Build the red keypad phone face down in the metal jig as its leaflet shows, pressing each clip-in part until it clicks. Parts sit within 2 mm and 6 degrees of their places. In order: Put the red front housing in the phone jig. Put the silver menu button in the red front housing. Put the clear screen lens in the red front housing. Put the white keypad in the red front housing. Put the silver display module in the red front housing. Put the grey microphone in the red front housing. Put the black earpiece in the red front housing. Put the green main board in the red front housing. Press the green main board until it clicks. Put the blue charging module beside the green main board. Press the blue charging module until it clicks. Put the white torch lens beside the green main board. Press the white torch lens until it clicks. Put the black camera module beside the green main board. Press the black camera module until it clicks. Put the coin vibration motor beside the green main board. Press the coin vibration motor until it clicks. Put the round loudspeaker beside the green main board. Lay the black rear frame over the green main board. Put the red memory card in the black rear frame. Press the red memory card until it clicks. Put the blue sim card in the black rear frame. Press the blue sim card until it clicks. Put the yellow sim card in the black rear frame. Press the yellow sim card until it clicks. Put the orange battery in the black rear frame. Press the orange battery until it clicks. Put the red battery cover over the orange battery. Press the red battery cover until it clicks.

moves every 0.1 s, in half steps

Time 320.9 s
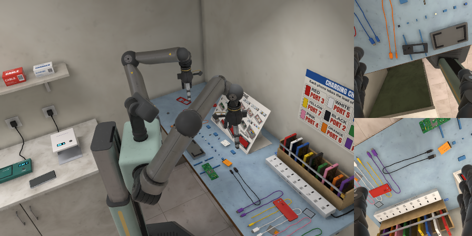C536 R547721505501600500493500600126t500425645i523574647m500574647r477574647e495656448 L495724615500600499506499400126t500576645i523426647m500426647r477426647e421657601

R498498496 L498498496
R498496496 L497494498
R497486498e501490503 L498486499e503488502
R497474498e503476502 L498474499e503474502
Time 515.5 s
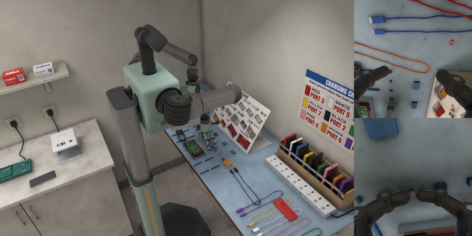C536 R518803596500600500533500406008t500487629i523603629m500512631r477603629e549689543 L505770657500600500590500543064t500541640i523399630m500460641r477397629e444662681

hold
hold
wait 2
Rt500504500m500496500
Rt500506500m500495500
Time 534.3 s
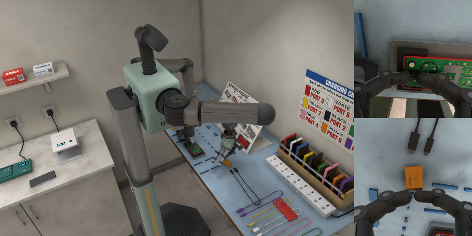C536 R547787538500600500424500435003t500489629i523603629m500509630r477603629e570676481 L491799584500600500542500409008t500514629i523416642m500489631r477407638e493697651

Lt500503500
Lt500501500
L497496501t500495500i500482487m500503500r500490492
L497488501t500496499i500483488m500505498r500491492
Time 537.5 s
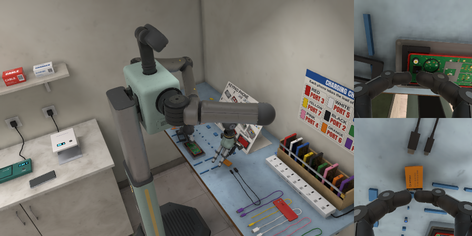C536 R547787538500600500424500435003t500489629i523603629m500509630r477603629e570676481 L490796585500600500542500409005t500513632i523398629m500491630r477397629e493695652

L498486499t500499498
Lt500498497
Lt500498498
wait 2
R518496487 L516498491500508500500t500503500m500496500
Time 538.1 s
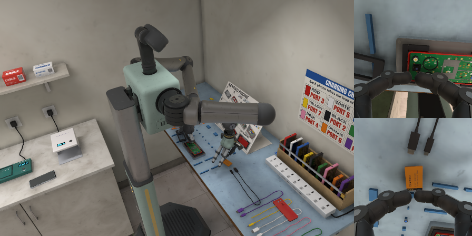C536 R547787538500600500424500435003t500489629i523603629m500509630r477603629e570676481 L490795585500600500542500409003t500511629i523398629m500491630r477397629e493694652

R543492471 L540496481500518500500t500504500m500495500
R567490454 L565496471500528500500
R584490445 L582498465500536500500
R590492442 L591500462500542500500
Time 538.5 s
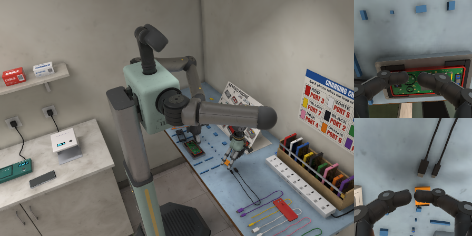C536 R561786529500600500424500435003t500489629i523603629m500509630r477603629e569673468 L504794579500600500523500403011t500515629i523398629m500486630r477397629e500692646

R588496442 L596500461500544500500
R567506456e490492468 L590502464500542500500
R547512471501500498500e494498486 L584506466500540500500e536484445
R523508487 L565512476500530500500
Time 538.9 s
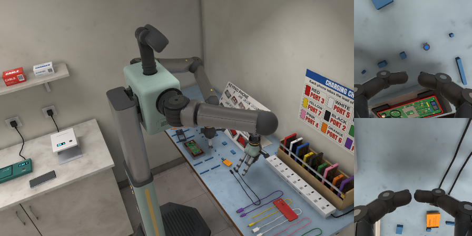C536 R577787519500600500424500435003t500489629i523603629m500509630r477603629e566671460 L524796571499600500490500400012t500515629i523398629m500486631r477397629e508688633

L542514484499520497500
L518510492499510497500
L503502499
L497498501500500500500
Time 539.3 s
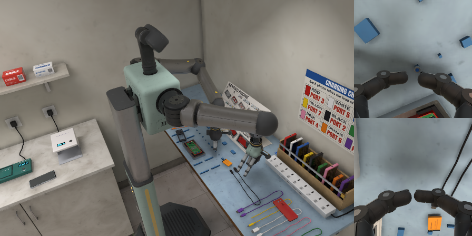C536 R578787519500600500424500435003t500489629i523603629m500509630r477603629e566671460 L530798568500600500481500402012t500515629i523398629m500486631r477397629e510689629

hold
hold
hold
hold
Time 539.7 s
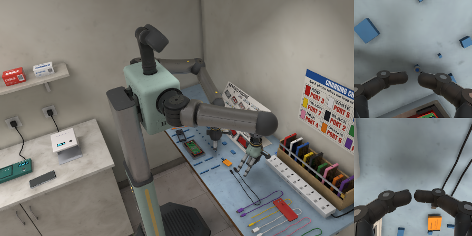C536 R578787519500600500424500435003t500489629i523603629m500509630r477603629e566671460 L530798568500600500481500402012t500515629i523398629m500486631r477397629e510688628

hold
R496496503 L494500503
R495496504
R496498503
hold
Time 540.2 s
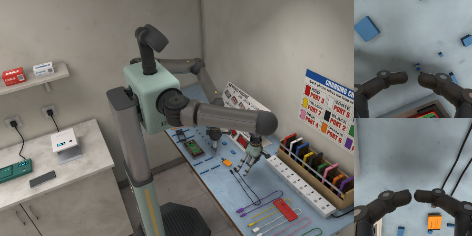C536 R577787519500600500424500435003t500489629i523603629m500509630r477603629e566671460 L530798568500600500481500402012t500515629i523398629m500486631r477397629e510689629

hold
L494510494
L492522489
L493522492
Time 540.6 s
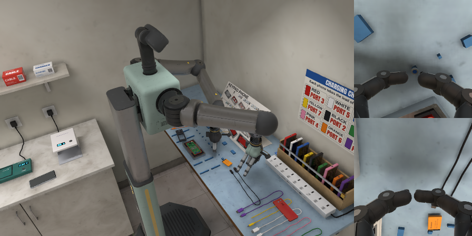C536 R577787519500600500424500435003t500489629i523603629m500509630r477603629e566671460 L529801567500600500481500402012t500515629i523398629m500486631r477397629e510690627

L496516495
L497508501
L497502501
hold
hold
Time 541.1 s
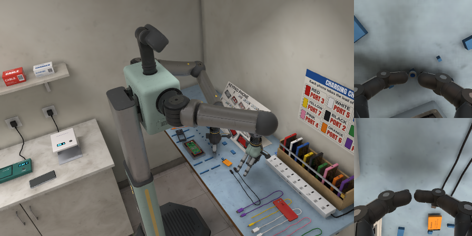C536 R577787519500600500424500435003t500489629i523603629m500509630r477603629e566671460 L529803566500600500481500402012t500515629i523398629m500486631r477397629e510692626

hold
Lt500495500m500503500
Lt500494500m500505500
Lt500494500
Lt500495500m500505500
Lt500500499m500502499
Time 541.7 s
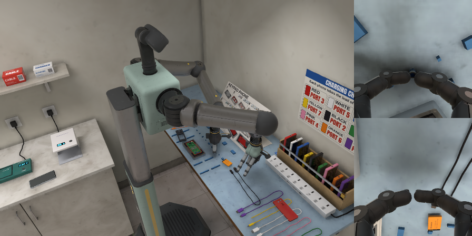C536 R577787519500600500424500435003t500489629i523603629m500509630r477603629e566671460 L529803566500600500481500402004t500511630i523398629m500489631r477397629e510692626

Lt500499498i500504503m500505497r500503503
Li500506505r500506505
Lt500497498i500506505m500505497r500506505
Li500506505m500505498r500506505
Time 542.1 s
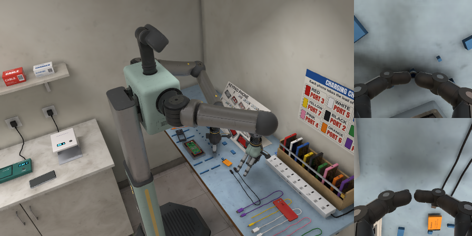C536 R578787519500600500424500435003t500489629i523603629m500509630r477603629e566671460 L529803566500600500481500402004t500511629i523402633m500490631r477402633e510692627

Li500506505r500506505
Li500507505r500506504
Li500505503r500502502
L497496501
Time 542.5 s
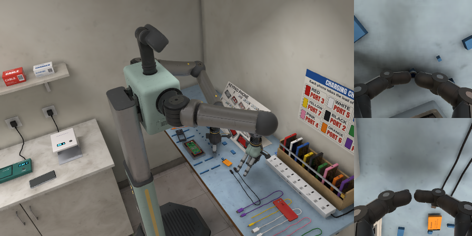C536 R577787519500600500424500435003t500489629i523603629m500509630r477603629e566671460 L529803566500600500481500402004t500511629i523410639m500490631r477408638e510692627

L497488501i500502501r500502501
L499480502i500503502r500502501
L499472502
L497476501r500503501
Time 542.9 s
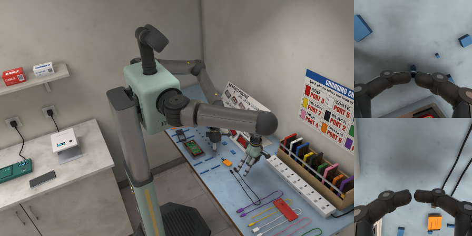C536 R577787519500600500424500435003t500489629i523603629m500509630r477603629e566671460 L529799567500600500481500402004t500511629i523413640m500490631r477409638e511690627

L497488501
Lr500504502
hold
hold
L477494506500506500500
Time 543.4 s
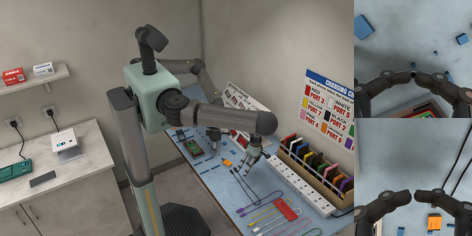C536 R578787519500600500424500435003t500489629i523603629m500509630r477603629e566671460 L529798567500600500481500402004t500511629i523413641m500490631r477413640e511689628

L455488512500512500500
L436486518500520500500
L418484522500524500500
L404484526500528500500
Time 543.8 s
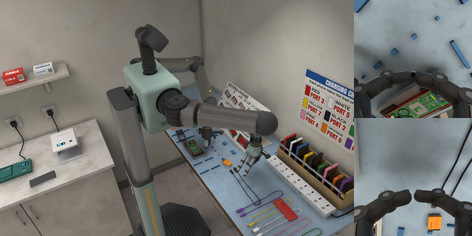C536 R577787519500600500424500435003t500489629i523603629m500509630r477603629e566671460 L516795570500600500468500405004t500511629i523413641m500490631r477414640e508687634

L401486529500530500500
L404492526499528502500
L410500524499526502500
L433514519500520500500
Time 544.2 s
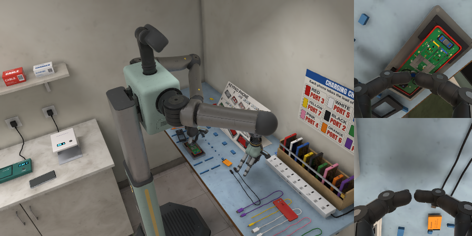C536 R577787519500600500424500435003t500489629i523603629m500509630r477603629e566671460 L496793576500600500448500415004t500511629i523413641m500490631r477414640e504687641

L457522513502512501500
L478514507
L492504502499502502500
hold
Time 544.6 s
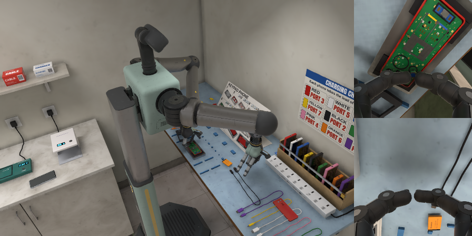C536 R578787519500600500424500435003t500489629i523603629m500509630r477603629e566671460 L490796578500600500443500418004t500511629i523413641m500490631r477414640e503690642

hold
hold
hold
L498500499501500498500
hold
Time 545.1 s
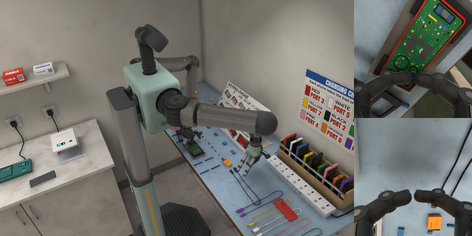C536 R577787519500600500424500435003t500489629i523603629m500509630r477603629e566671460 L490796578500600500443500418004t500511629i523413641m500490631r477414640e503690642

hold
hold
L497504501
L496510503
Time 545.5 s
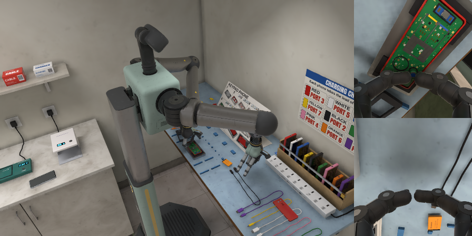C536 R577787519500600500424500435003t500489629i523603629m500509630r477603629e566671460 L490797578500600500443500418004t500511629i523413641m500490631r477414640e503690642

L496512503
L496510500
L496506500
hold
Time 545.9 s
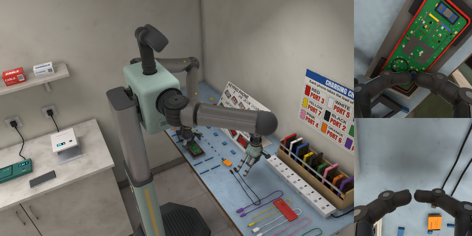C536 R577787519500600500424500435003t500489629i523603629m500509630r477603629e566671460 L490799578500600500443500418004t500511629i523413641m500490631r477414640e502692642

hold
Lt500499499m500503498
Lt500500499m500501500
Lt500501500m500499500
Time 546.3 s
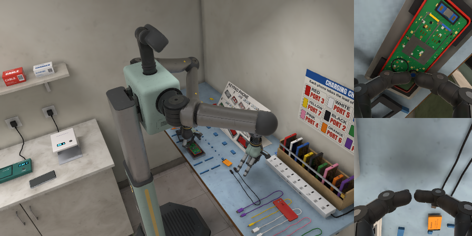C536 R577787519500600500424500435003t500489629i523603629m500509630r477603629e566671460 L490799578500600500443500418004t500512629i523413641m500490631r477414640e502692642

hold
Lt500502500m500498500
Lm500498500
Lt500505500m500496500
Lt500505501
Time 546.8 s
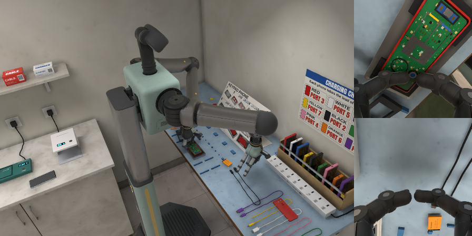C536 R577787519500600500424500435003t500489629i523603629m500509630r477603629e566671460 L490799578500600500443500418009t500514629i523413641m500487631r477414640e502692642

Lt500505501
Lt500504501
L497496501t500496500i500484488m500504500r500484489
L499488502t500496499i500485489m500504498
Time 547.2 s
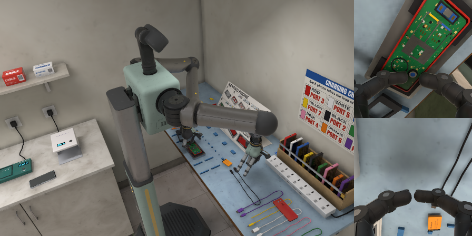C536 R577787519500600500424500435003t500489629i523603629m500509630r477603629e566671460 L490799578500600500443500418011t500516629i523407637m500487631r477406636e502692642

L501482503t500491495i500491493m500512493r500491494
L502480505t500486492i500504503m500519487r500503502
L503482506t500499501i500497497m500500502r500498498
Lt500500501i500497497m500500502r500497498
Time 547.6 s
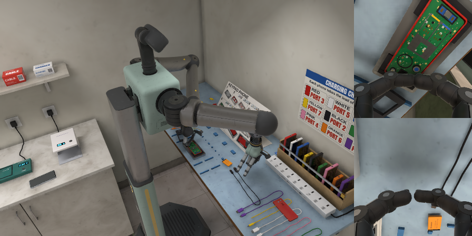C536 R577787519500600500424500435003t500489629i523603629m500509630r477603629e566671460 L491795579500600500443500418000t500510627i523402633m500494627r477401633e502688643

Lt500496499i500500501m500507498r500501501
Lt500501502i500497498m500497503r500498498
Li500497498r500498498
Lr500496496
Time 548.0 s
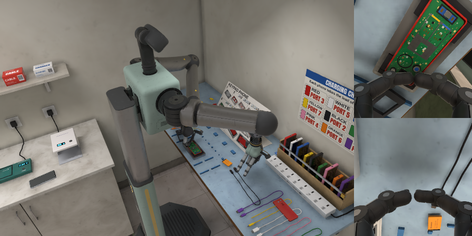C536 R577787519500600500424500435003t500489629i523603629m500509630r477603629e566671460 L491795579500600500443500418000t500510629i523398630m500492630r477401633e502688643

hold
L497504501t500501500m500499500r500496496
L496514503r500498498
L496518503
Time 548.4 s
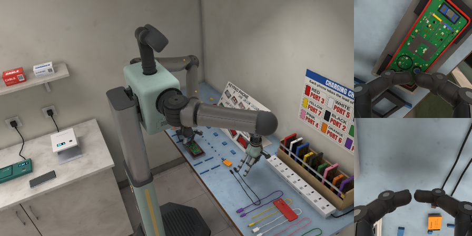C536 R577787519500600500424500435003t500489629i523603629m500509630r477603629e566671460 L491797579500600500443500418003t500511629i523397629m500491631r477402634e502689643

L497514501
L497510501r500498498
L497508501
L497506501
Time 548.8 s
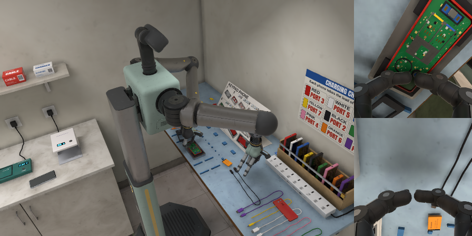C536 R577787519500600500424500435003t500489629i523603629m500509630r477603629e566671460 L491799579500600500443500418002t500511628i523397629m500491631r477404635e501691643

Lr500496497
hold
Lt500501502
Lr500496496
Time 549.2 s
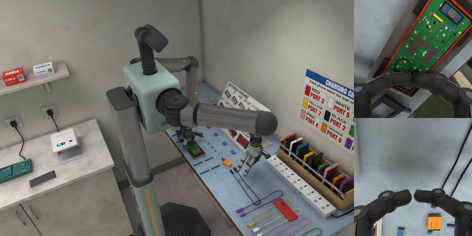C536 R577787519500600500424500435003t500489629i523603629m500509630r477603629e566671460 L491799579500600500443500418002t500510627i523397629m500491631r477401632e501691643

L498494504t500502503r500496496
L499476502
L497470501
Lt500500499
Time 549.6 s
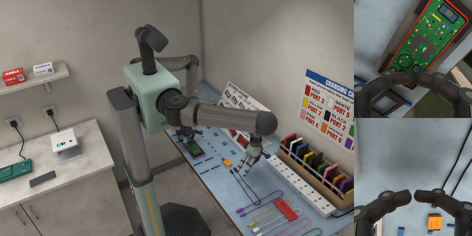C536 R578787519500600500424500435003t500489629i523603629m500509630r477603629e566671460 L491795579500600500443500418003t500512630i523397629m500491631r477401633e502689643

hold
L497498501
L497498501
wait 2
L487498525500490500500t500503500m500496500
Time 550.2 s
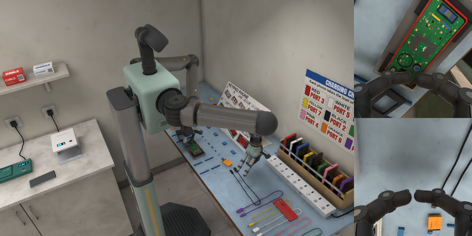C536 R578787519500600500424500435003t500489629i523603629m500509630r477603629e566671460 L491795579500600500443500418003t500511629i523397629m500491631r477401633e502688643

L475498555500476500500t500507500m500492500
L466498584500466500500t500509500m500490500
L458498604500458500500m500493500e402476602
L453498613499454497500e376470604
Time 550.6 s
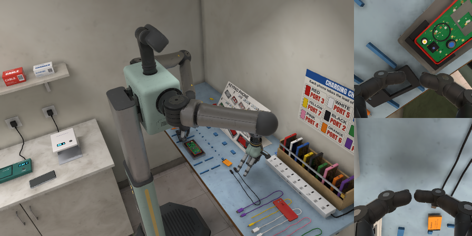C536 R578787519500600500424500435003t500489629i523603629m500509630r477603629e566671460 L485795596500600501465500406019t500519629i523397629m500482631r477401633e487685661

L453500613500452500500
L453498613500452500500
L454498611500452500500
L456500608500454500500
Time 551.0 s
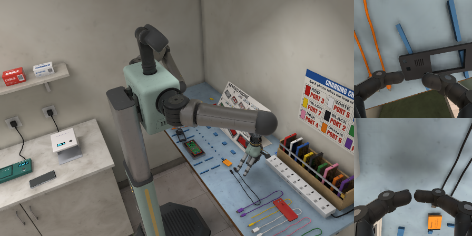C536 R577787519500600500424500435003t500489629i523603629m500509630r477603629e566671460 L475795622500600500501500400022t500521628i523397629m500481631r477401633e453678679

L457502606500456500500e330492520
L455502610500454500500e327504501
L453502613502452501500e347502489
L453502613503452499500
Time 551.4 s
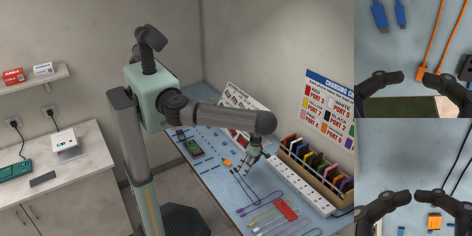C536 R577787519500600500424500435003t500489629i523603629m500509630r477603629e566671460 L466795647500600500536500407022t500521629i523397629m500481631r477401633e417677680

L454502611503454499500
L457504611502454501500
L459506605502456501500
L464510588502462501500
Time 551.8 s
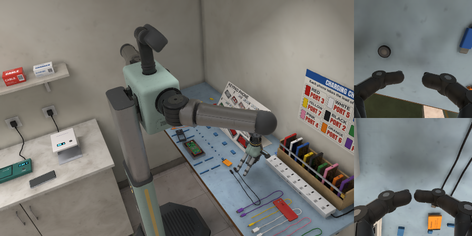C536 R577787519500600500424500435003t500489629i523603629m500509630r477603629e566671460 L457796671499600501566501425022t500521629i523397629m500481631r477401633e401674676

L474512565502472501500
L487508534501484498500
L495502509
L496498498502500501500
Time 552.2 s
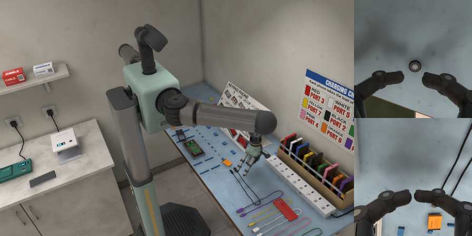C536 R577787519500600500424500435003t500489629i523603629m500509630r477603629e566671460 L453799681500600500576501435022t500521629i523397629m500481631r477401633e400674675

hold
hold
hold
hold
L499498497
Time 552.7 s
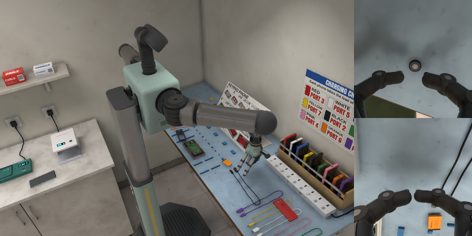C536 R577787519500600500424500435003t500489629i523603629m500509630r477603629e566671460 L453798681499600501575501434022t500521629i523397629m500481631r477401633e400674675

L500498496
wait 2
L499498497
hold
L499500497
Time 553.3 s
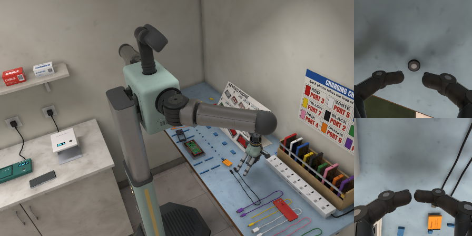C536 R577787519500600500424500435003t500489629i523603629m500509630r477603629e566671460 L453798680499600501575501434022t500521629i523397629m500481631r477401633e400674675

L499510497
L499522497
L499524497
L499520497
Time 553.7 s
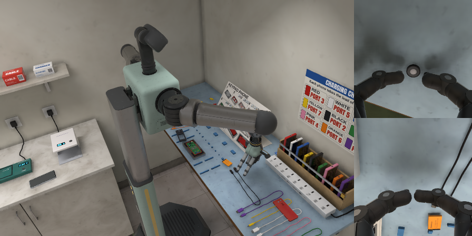C536 R577787519500600500424500435003t500489629i523603629m500509630r477603629e566671460 L453803680499600501575501434022t500521629i523397629m500481631r477401633e403675676

L499516497
L499514497
hold
L496502498r500498498
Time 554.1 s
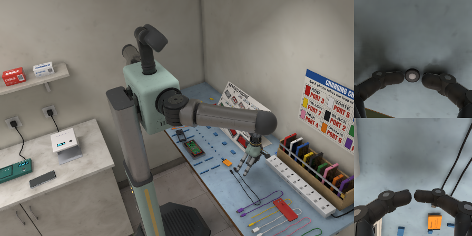C536 R577787519500600500424500435003t500489629i523603629m500509630r477603629e566671460 L454805680499600501576501434022t500520628i523397629m500481630r477401632e405676677

Lt500501501r500497498
Lr500497497
Lt500499502m500501501r500495496
Lt500496501m500504500r500497497
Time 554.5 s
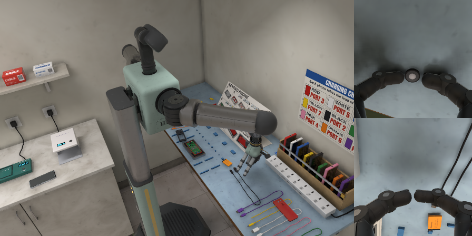C536 R577787519500600500424500435003t500489629i523603629m500509630r477603629e566671460 L454805680499600501575501434021t500520628i523397629m500481630r477398630e405676677

hold
Lt500496501m500505500
Lt500497501m500505501
Lt500501500m500502499r500501501
Lt500500499i500503503m500503498r500505504
